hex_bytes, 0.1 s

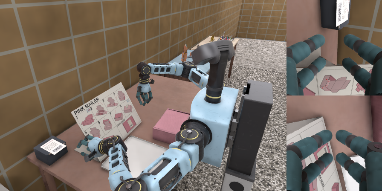R -2 619 1111, 0 100 0, 75 0 -66, 4, tips 19 -10 131, 19 10 131, -19 10 132, -19 -10 131. L -287 650 734, -78 42 46, -37 -91 21, 23, tips 19 20 131, 19 -20 131, -19 -20 131, -19 20 131. Base. Camera 789, -1 46 89, 100 2 0

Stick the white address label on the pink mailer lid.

800800800800800800F75800800800800800800800800800800800800800800800800800800C9F800800800800800800800800800800800800840870800
